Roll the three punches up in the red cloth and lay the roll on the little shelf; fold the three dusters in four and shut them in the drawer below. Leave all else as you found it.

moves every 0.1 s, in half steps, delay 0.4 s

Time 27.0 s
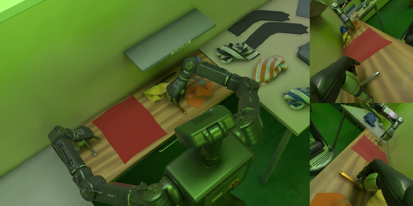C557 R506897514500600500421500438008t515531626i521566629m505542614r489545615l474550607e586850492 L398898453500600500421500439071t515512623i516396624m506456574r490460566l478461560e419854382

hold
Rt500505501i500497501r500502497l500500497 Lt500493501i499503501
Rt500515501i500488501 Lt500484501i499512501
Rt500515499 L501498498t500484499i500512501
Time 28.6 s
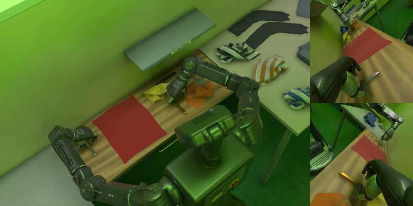C557 R506897514500600500421500438018t517524607i517572607m506544574r490540566l479539559e586850492 L398898454500600500421500439017t517476606i517431607m506456574r490460566l478461560e419854382

Rt500501499i500498499m499500500r499500500l501500500 Lt500499500i500501500m499500500r500499500l501500500
Rt501505499i501495499m500500498r500500499l500500499 Lt500497500i500503499m500500499r500500499l500500499
Rt500498501i499503501m500500501r500500501l500500501 Lt501499501i500498501m500500501r500500501l500500501
R501500498t500499501 L501500498i500498500
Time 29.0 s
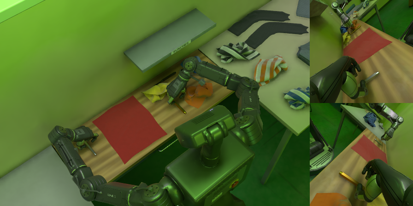C557 R506897514500600500421500438017t517524607i517569608m506544574r490540566l479539559e586850492 L398898454500600500421500439016t517476606i517433608m506456574r490460566l478461560e419854382

Ri499503501
hold
L500498500l500500499
R501500498 L500500500
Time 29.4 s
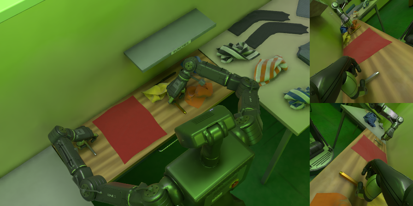C557 R506897514500600500421500438013t517527606i517566607m506543573r490540566l479539559e586850492 L398898454500600500421500439013t517473606i517434608m506456574r490460566l479461560e419854382

hold
L501500498
R502498497
R504500497
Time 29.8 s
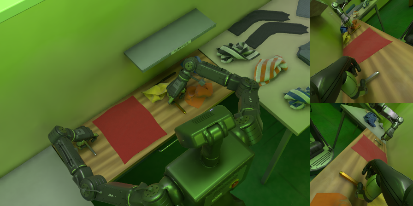C557 R506898514500600500421500438015t517526606i517568608m506543574r490540566l479539560e586850492 L397899454500600500421500439014t518473607i518433607m506456575r490460566l479461560e419853382

L499498497
L499500497
L500500500
R501500498
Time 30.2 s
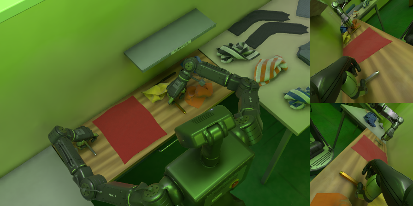C557 R507898514500600500421500438015t517526606i517568608m506543574r490540566l479539560e586850492 L397899454500600500421500439014t518473607i518433607m506456575r490460566l479461559e419854382

hold
L501500498
R501498498 L499500497502500501500
L499500497
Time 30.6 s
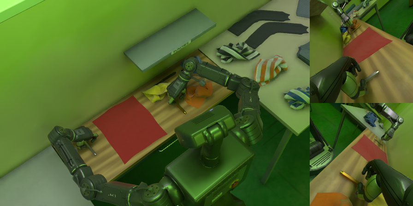C557 R507898514500600500421500438015t517526606i517568608m506543574r490540566l479539560e586850492 L397900454500600500421500439014t518473607i518433607m506456575r490460566l479461559e419853383

R501500498
L501500498
hold
hold
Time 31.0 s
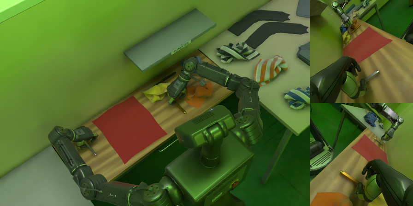C557 R507899514500600500421500438015t517526606i517568608m506543574r490540566l479539560e586850492 L397900454500600500421500439014t518473607i518433607m506456575r490460566l479461559e419853383

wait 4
L503496499
hold
hold
hold
R501504498 L499506497
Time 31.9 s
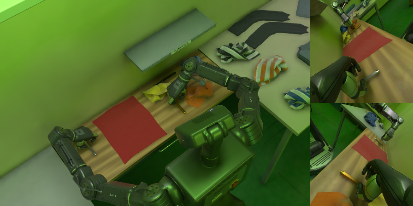C557 R507899514500600500421500438015t517526606i517568608m506543574r490540566l479539560e586850492 L397900454500600500421500439014t518473607i518433607m506456575r490460566l479461559e419853383

R500512500 L499512497
R500520500 L499520497500498500500
R500524500 L498522499
R497524501 L498524499
R497524501 L498524499
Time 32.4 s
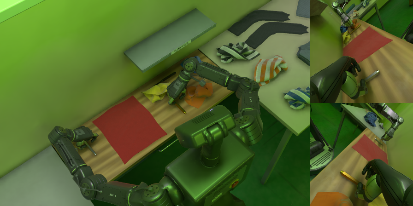C557 R507900514500600500421500438015t517526606i517568608m506543574r490540566l479539560e586851492 L397901454500600500421500439014t518473607i518433607m506456575r490460566l479461559e419854383

R499522502 L499522497500498500500
R502518501 L501518498
R500512500 L500512500
R500510500 L500508500
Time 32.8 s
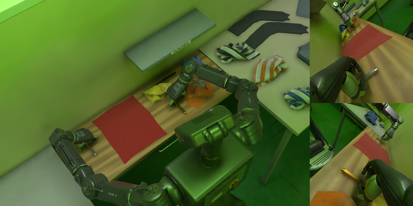C557 R506905515500600500421500438015t517526606i517568608m506543574r490540566l479539560e584853491 L396906454500600500422500438014t518473607i518433607m506456575r490460566l479461559e420854384

L501504498
hold
hold
hold
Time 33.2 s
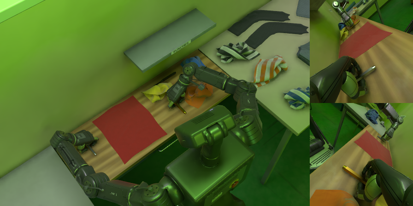C557 R506909516500600500421500438015t517526606i517568608m506543574r490540566l479539560e583854491 L396910455500600500422500437014t518473607i518433607m506456575r490460566l479461559e421855386

hold
R501500498 L501500498
R499502497 L501502498
R499502497
hold
